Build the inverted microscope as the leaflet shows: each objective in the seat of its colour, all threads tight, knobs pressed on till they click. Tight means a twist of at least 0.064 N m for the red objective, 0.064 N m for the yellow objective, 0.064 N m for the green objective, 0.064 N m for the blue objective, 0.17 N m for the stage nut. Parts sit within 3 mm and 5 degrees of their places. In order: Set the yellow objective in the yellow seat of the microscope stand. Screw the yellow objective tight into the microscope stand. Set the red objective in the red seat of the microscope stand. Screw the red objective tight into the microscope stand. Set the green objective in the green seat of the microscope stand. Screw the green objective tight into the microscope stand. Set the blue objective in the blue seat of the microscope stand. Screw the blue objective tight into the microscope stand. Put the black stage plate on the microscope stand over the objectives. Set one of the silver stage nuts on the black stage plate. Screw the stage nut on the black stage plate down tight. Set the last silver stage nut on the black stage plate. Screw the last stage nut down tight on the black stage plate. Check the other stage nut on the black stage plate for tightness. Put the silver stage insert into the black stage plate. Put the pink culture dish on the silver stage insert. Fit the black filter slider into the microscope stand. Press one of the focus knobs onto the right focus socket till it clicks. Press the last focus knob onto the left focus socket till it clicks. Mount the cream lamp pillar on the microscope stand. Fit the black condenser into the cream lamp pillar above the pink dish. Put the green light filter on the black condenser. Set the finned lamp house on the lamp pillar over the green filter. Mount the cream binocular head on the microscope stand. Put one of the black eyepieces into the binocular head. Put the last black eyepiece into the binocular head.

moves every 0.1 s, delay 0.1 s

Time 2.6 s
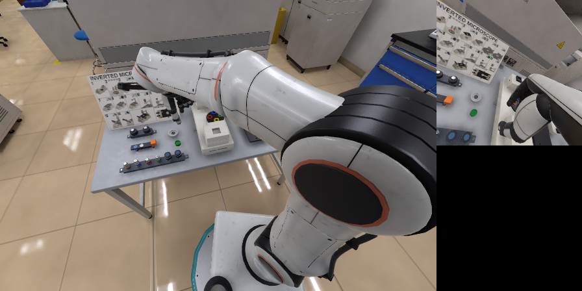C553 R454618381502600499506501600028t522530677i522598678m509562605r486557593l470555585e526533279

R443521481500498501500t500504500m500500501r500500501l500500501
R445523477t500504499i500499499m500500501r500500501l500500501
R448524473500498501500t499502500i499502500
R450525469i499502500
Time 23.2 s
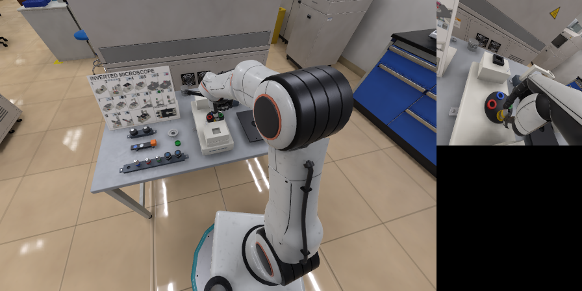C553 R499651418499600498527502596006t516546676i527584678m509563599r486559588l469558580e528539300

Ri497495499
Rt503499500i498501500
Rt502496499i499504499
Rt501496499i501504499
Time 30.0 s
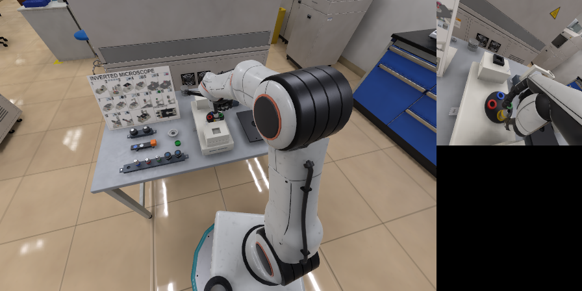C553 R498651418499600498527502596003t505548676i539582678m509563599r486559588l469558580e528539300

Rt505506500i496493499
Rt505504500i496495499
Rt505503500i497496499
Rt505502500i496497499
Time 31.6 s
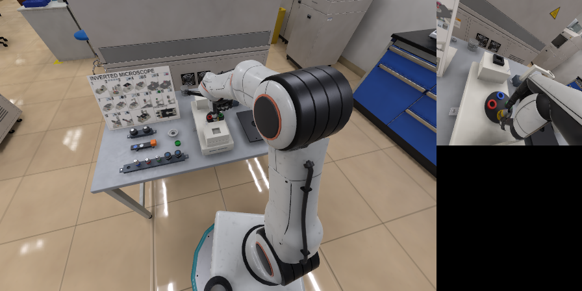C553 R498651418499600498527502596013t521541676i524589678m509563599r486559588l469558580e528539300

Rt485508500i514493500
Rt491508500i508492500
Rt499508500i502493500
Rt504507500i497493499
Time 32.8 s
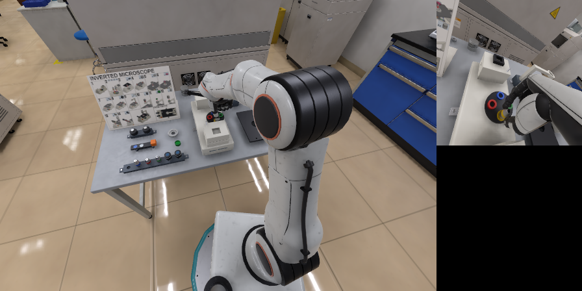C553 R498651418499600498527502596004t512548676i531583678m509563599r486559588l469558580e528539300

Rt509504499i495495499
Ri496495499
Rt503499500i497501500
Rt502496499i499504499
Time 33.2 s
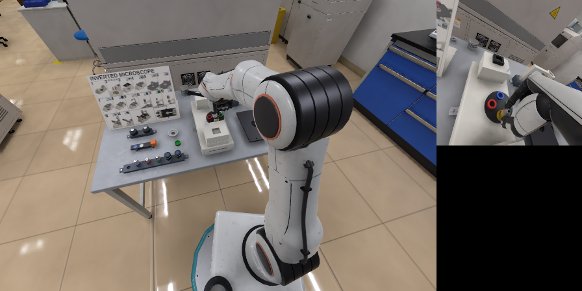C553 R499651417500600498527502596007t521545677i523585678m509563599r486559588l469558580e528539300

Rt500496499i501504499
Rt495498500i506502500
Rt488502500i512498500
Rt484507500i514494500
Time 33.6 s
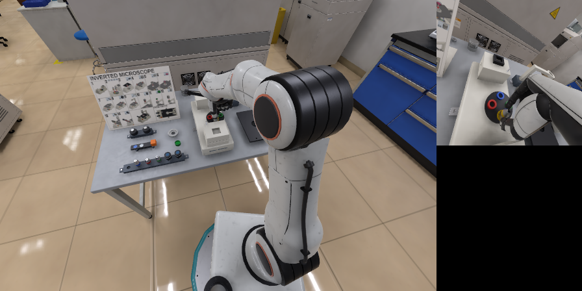C553 R498651418499600498527502596013t520541676i525589678m509563599r486559588l469558580e528539300

Rt488509500i510492500
Rt496508500i504493500
Rt502507500i498493499
Rt505506500i496493499
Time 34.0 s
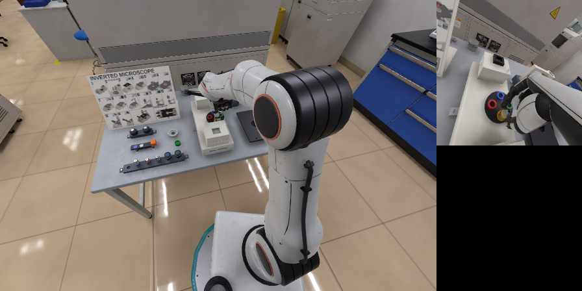C553 R498651418499600498527502596000t505551676i539580678m509563599r486559588l469558580e528539300

Rt505503500i496496499
Rt505502500
Rt506501499i497497498
Rt507501499i495498498
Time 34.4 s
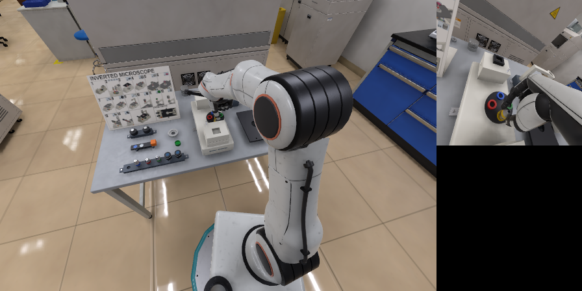C553 R498651418499600498527502596000t507552677i536580678m509563599r486559588l469558580e528539300

Rt509501499i494498498
Rt510501499i493498498
Rt510502499i494497499
Rt509503499i494496499
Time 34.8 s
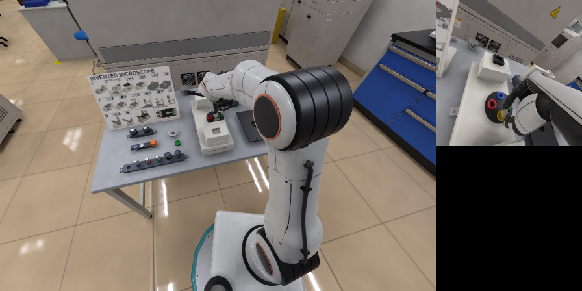C553 R499651418499600498527502596006t515547676i528584678m509563599r486559588l469558580e528539300

Rt508504499i496495499
Rt504500500i497500500
Rt503497500i499503500
Rt501496499i499504499
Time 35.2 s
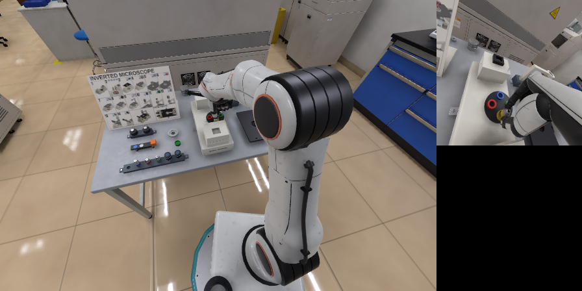C553 R499651417500600498527502596009t521545677i523586678m509563599r486559588l469558580e528539300

Rt497497499i503503499
Rt490500500i509500500
Rt485505500i514495500
Rt486508500i514492500
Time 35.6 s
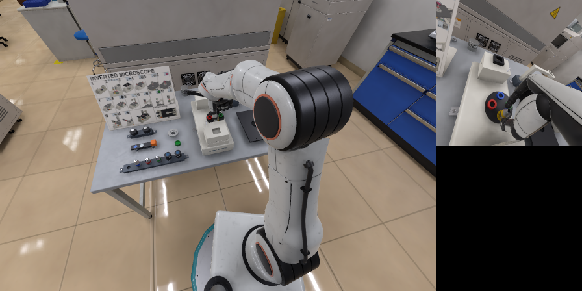C553 R498651418499600498527502596012t515542676i529588678m509563599r486559588l469558580e528539300

Rt492508500i507493500
Rt500507500i500493500
R501499499t505507500i496493499
Rt505506500i496494499
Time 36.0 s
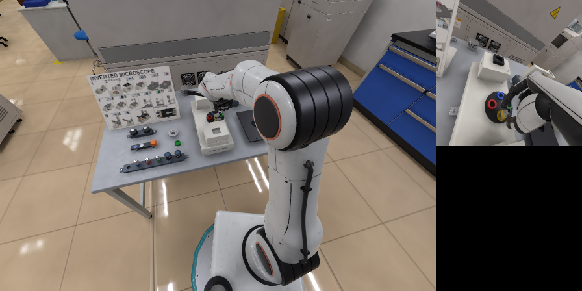C553 R498651418499600498527502596000t506551676i538579678m509563599r486559588l469558580e528539300

Rt505503500i497496499
Rt505502499i496497498
Rt506501499i495498498
Rt508501499i494498498
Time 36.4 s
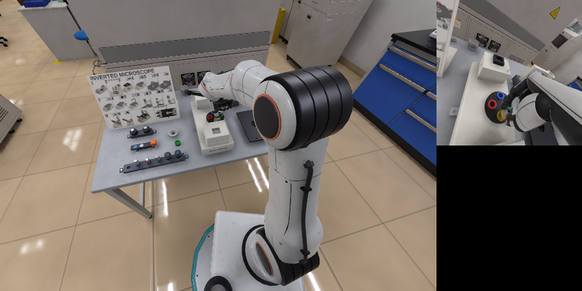C553 R498651418499600498527502596000t508551676i535580678m509563599r486559588l469558580e528539300

Rt509501499i494498498
Rt510502499i493497498
Rt510503499i494496498
Rt509504499i495495499
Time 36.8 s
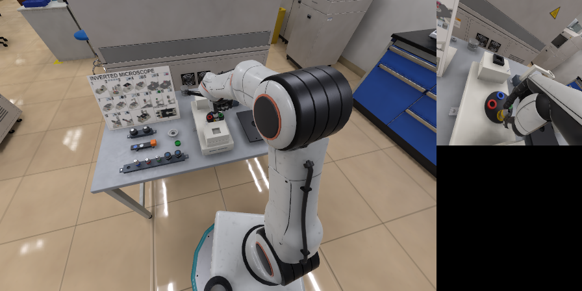C553 R499651418499600498527502596006t516546676i527585678m509563599r486559588l469558580e528539300

Ri497495499
Rt503498500i498501500
Rt501496499i499504499
Rt499496499i502504499
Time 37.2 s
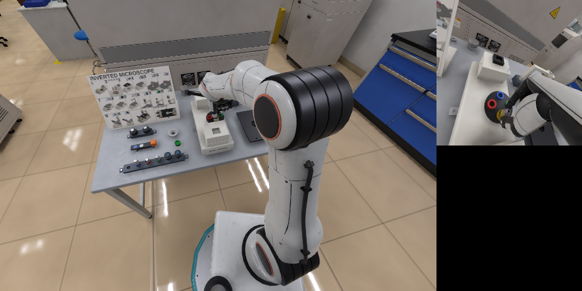C553 R499651417500600498527502596008t522545677i522586678m509563599r486559588l469558580e528539300

Rt493499500i507501500
Rt487503500i513497500
Rt485507500i514493500
Rt489508500i509493500
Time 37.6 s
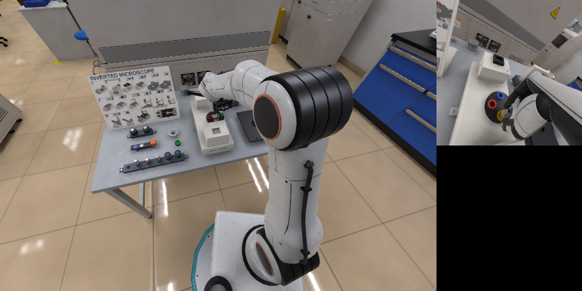C553 R498651418499600498527502596012t515542676i530588678m509563599r486559588l469558580e528539300

Rt497508500i503493500
Rt503507500i498493499
R501499499t506506500i496494499
Rt505503500i496496499
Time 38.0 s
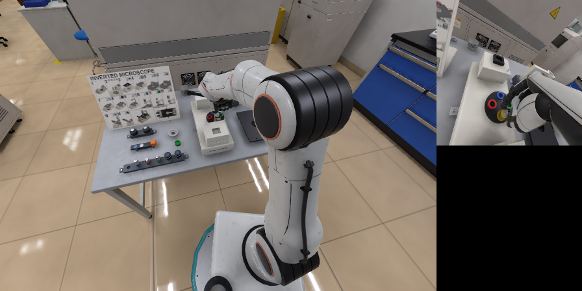C553 R498651418499600498527502596000t506552676i538579678m509563599r486559588l469558580e528539300

Rt505502500i496497499
Rt506501499i496498498
Rt507501499i495498498
Rt509501499i494498498
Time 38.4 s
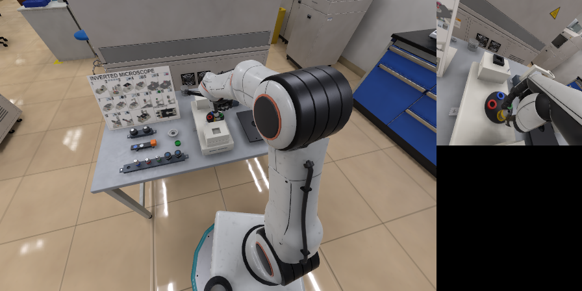C553 R498651418499600498527502596001t509550676i534581678m509563599r486559588l469558580e528539300

Rt509501499i493497499
Rt509502499i493497499
Rt509504499i494496499
Rt507505499
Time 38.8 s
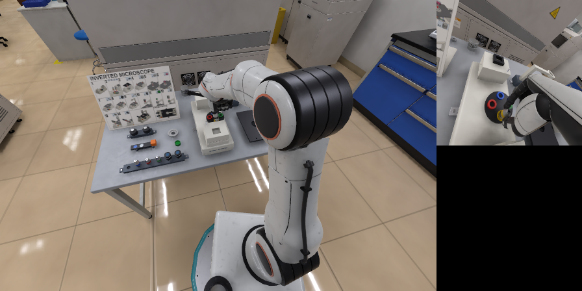C553 R499651418499600498527502596007t517546677i525585678m509563599r486559588l469558580e528539300

Rt504500499i498500499
Rt502497499i499503499
Rt501496499i500504499
Rt496498500i505502500
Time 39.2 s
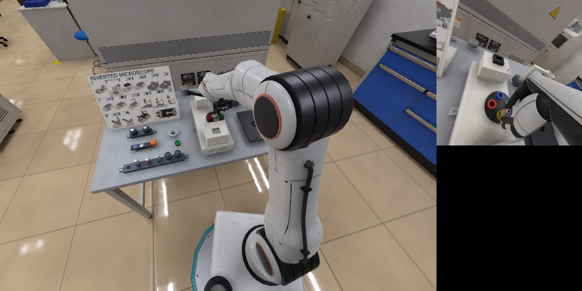C553 R498651417499600498527502596010t522543676i522587678m510563599r486559588l469558580e528539300

Rt489501500i511499500
Rt484506500i514494500
Rt487508500i512493500
Rt494508500i505493500
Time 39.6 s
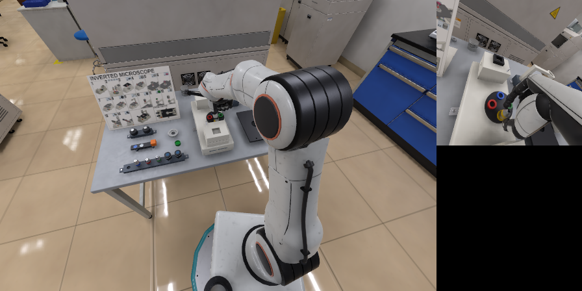C553 R498651418499600498527502596007t508545676i536585678m509563599r486559588l469558580e528539300

Rt501507500i499494499
Rt505507500i496493499
Rt505504500i496495499
Rt505502500i497496499
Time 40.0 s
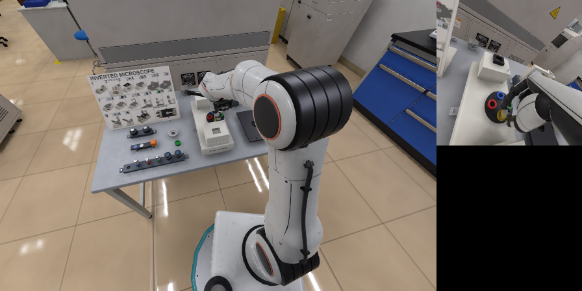C553 R498651418499600498527502596000t507553676i537579678m509563599r486559588l469558580e528539300

Rt505501500i496497499
Rt507501500i495498499
Rt508500499i494498498
Rt510501499i494498498
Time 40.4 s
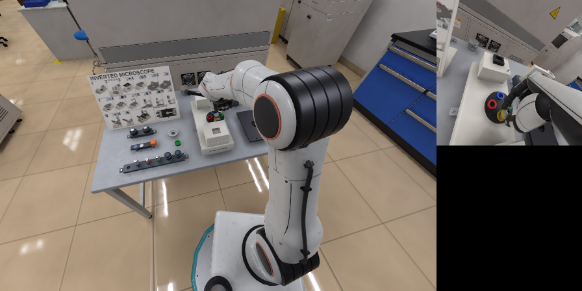C553 R498651418499600498527502596000t508550677i534581678m509563599r486559588l469558580e528539300

Rt510502499i493497498
Rt510503499i494496499
Rt508504499i495495499
Rt505500499i497499499
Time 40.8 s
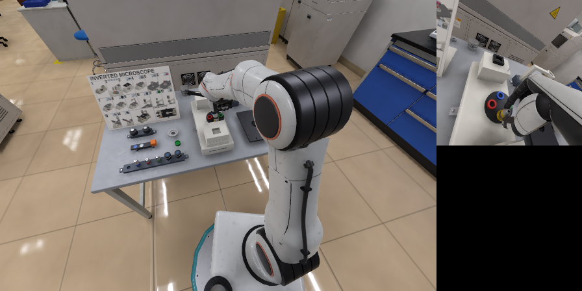C553 R499651417500600498527502596007t519546677i524585678m509563599r486559588l469558580e528539300

R500499499t503498499i499502499
Rt502496499i500504499
Rt498497500i502503500
Rt491499500i508500500
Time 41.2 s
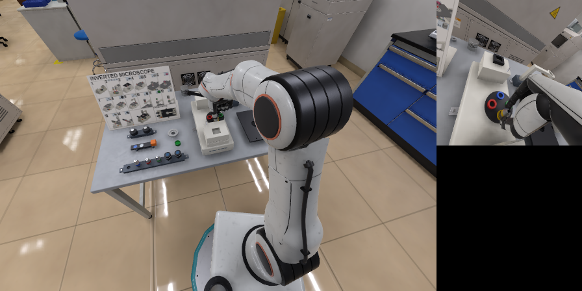C553 R498651417499600498527502596012t522542676i523588677m509563599r486559588l469558580e528539300

Rt485504500i513496500
Rt485508500i514493500
Rt491508500i508493500
Rt499507500i502493500
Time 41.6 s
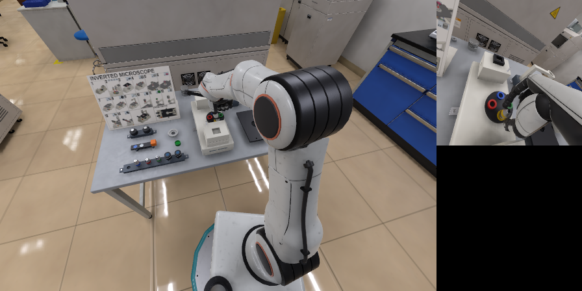C553 R498651417499600498527502596005t505547676i538583678m509563599r486559588l469558580e528539300

R501499499t504507500i497493499
Rt506506500i496494499
Rt505503500i496496499
Rt505502500i496497499
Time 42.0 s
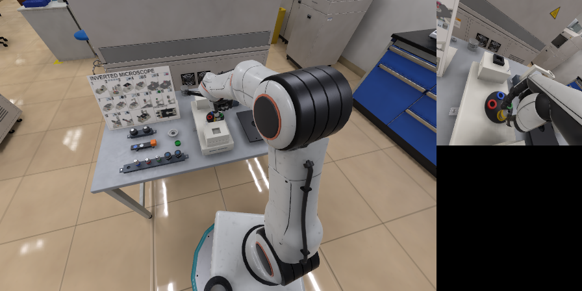C553 R498651418499600498527502596000t507553676i537579678m509563599r486559588l469558580e528539300

Rt506501499i496498498
Rt508501499i495498498
Rt509501499i494498498
Rt510501499i493497498
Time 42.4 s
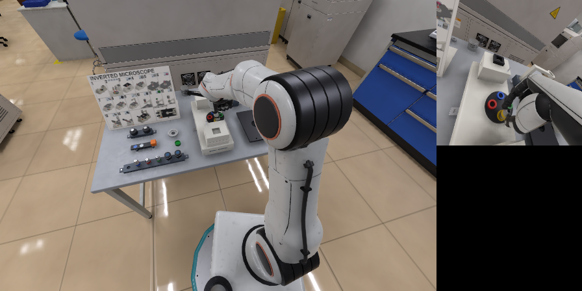C553 R498651418499600498527502596001t510550676i534582678m509563599r486559588l469558580e528539300

Rt509502499i493496498
Rt508504499i494495499
Rt507505499
Rt504499500i498501500
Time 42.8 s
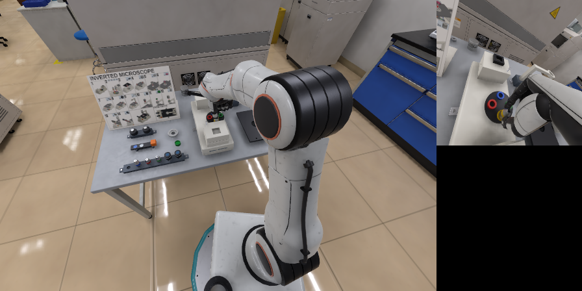C553 R498651418500600498527502596007t519546677i523585678m509563599r486559588l469558580e528539300

Rt503496499i499504499
Rt501496499i501504499
Rt495498500i506502500
Rt488502500i512498500
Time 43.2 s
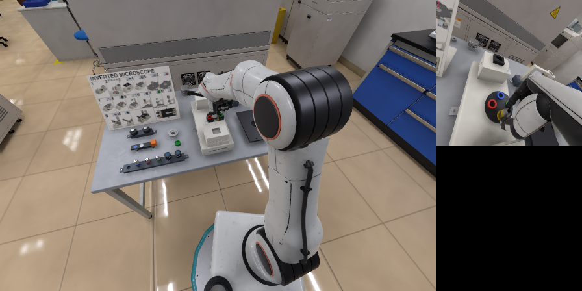C553 R498651417499600498527502596013t522542676i523589678m510563599r486559588l469558580e528539300

Rt484507500i514493500
Rt488509500i510492500
Rt496508500i504493499
Rt502507500i498494499
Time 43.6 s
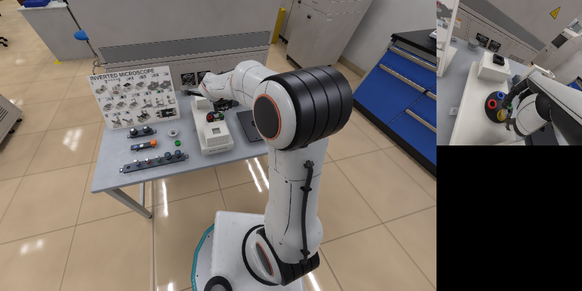C553 R498651417499600498527502596004t505547676i538583678m509563599r486559588l469558580e528539300

Rt505506500i496494499
Rt505503500
Rt505502500i497496499
Rt505501500i496497499
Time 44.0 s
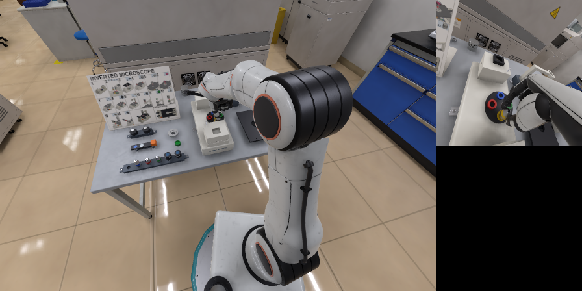C553 R498651418499600498527502596000t507553676i537579678m509563599r486559588l469558580e528539300

Rt507500499i495498498
Rt509499499i494499498
Rt511499499i494498498
Rt511501500i493497499
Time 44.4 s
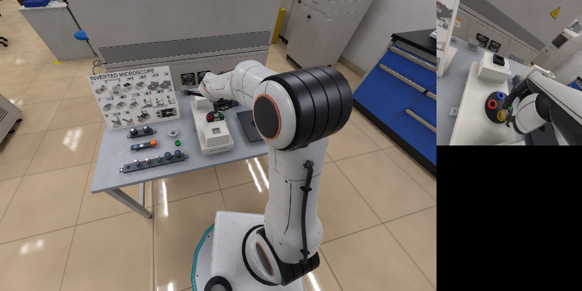C553 R498651418499600498527502596003t511549676i531583678m509563599r486559588l469558580e528539300

Rt511503500i494496499
Rt509504499i495495498
Rt505500499i497500499
Rt504497499i499503499
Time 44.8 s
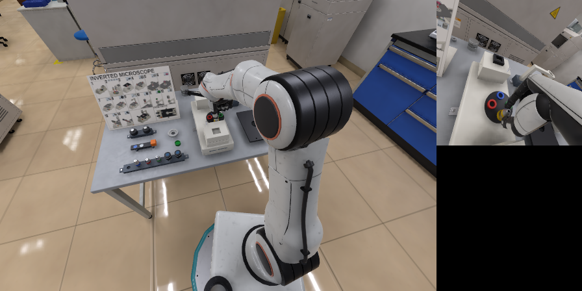C553 R499651417500600498527502596007t518546677i523585678m509563599r486559588l469558580e528539300

Rt503496500i500504500
Rt498497500i504502500
Rt490500500i509499500
Rt485505500i514495500
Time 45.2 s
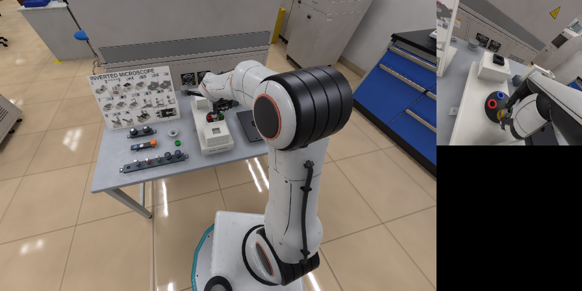C553 R498651417499600498527502596013t520542676i525588678m509563599r486559588l469558580e528539300

Rt486508500i513493500
Rt493508500i507493500
Rt500507500i500494499
Rt504507500i496493499
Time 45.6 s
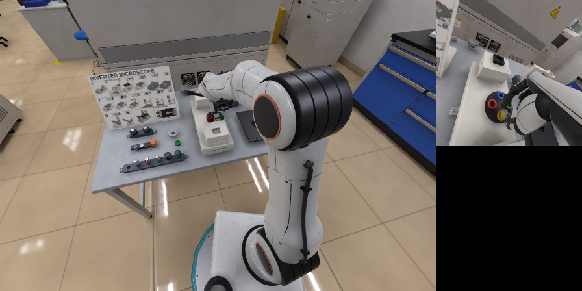C553 R498651417499600498527502596001t505550676i540581678m509563599r486559588l469558580e528539300

Rt505506500i496494499
Rt505503500i497496499
Rt505502500i496497499
Rt507501499i495498498
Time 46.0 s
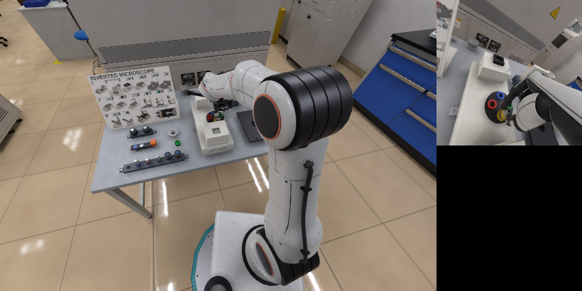C553 R498651418499600498527502596000t507552677i536579678m509563599r486559588l469558580e528539300

Rt508500499i494499498
Rt511499499i494498498
Rt511500500i493497499
Rt511502500i493496499
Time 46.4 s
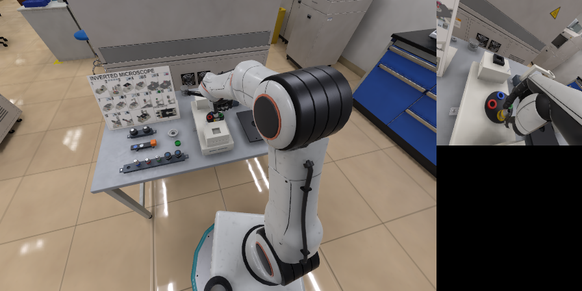C553 R498651418499600498527502596004t512548676i530584678m509563599r486559588l469558580e528539300

Rt510503499i494496498
Rt509504499i497495498
Rt505502499i499497499
Rt504498500i500501500
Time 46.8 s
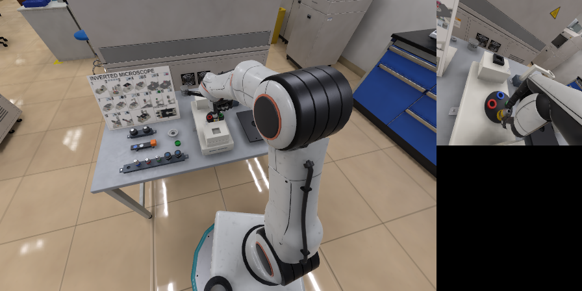C553 R499651417500600498527502596007t519546676i522585678m509563599r486559588l469558580e528539300

Rt503496500i500504500
hold
hold
Rt500499500
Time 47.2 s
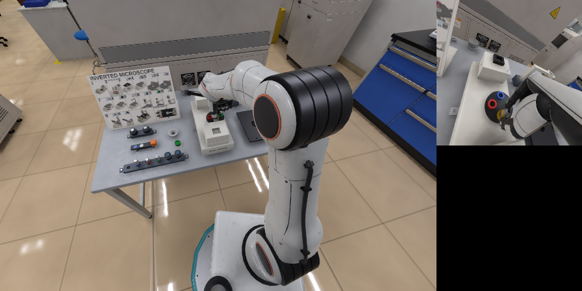C553 R498651417499600498527502596013t522542676i522589678m509563599r486559588l469558580e528539300

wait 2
Rt499501500i499501500m500500503r500499502l500499501
Ri499502500m499500503r500498505l500500502
Rm499500503l500500502
Rt500505500i500495500m499499505l501498504
Ri500495500
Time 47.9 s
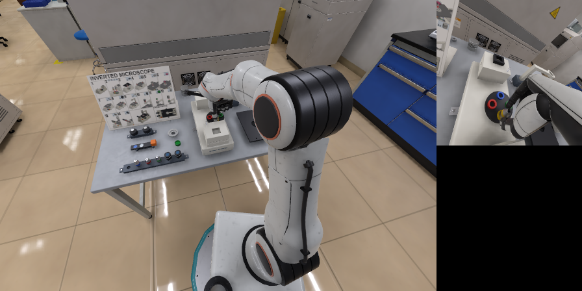C553 R498651417499600498527502596011t521544676i522590678m509563603r486557593l469557583e528539300

R501499499t500504500i500495500
Rt500499500
Rt500506498i501493498m500500499r500500499l500500499
Rt501513496i502487496m500499495r500500496l501501497
Rt502518495i503483494l501501496
Rt501517495m500500495r500500496l501501496
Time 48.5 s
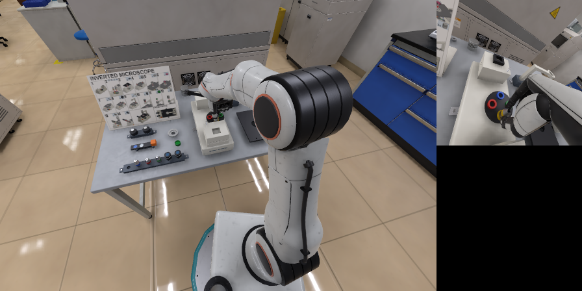C553 R499651417499600498527502596006t522546676i522585678m509562604r486557592l470555583e528539300

Rt501517495m500500495r500500496l501501496
Rr499500496
Rm500500496r499501496l500501497
Rm500500496r500501496l500501497
